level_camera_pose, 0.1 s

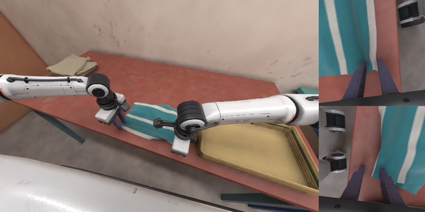R 82 476 166, 2 100 5, 31 -6 95, 36. L -189 476 273, 1 100 2, -31 3 -95, 26. Base. Head 12 50. Camera 1290, 0 77 64, 100 0 0
R520619291502600505531494595036 L453619318501600502469503405026 B500500500 E500500

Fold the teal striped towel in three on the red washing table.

R520620291502600505531495595036 L453620318501600503469503405018 E499500
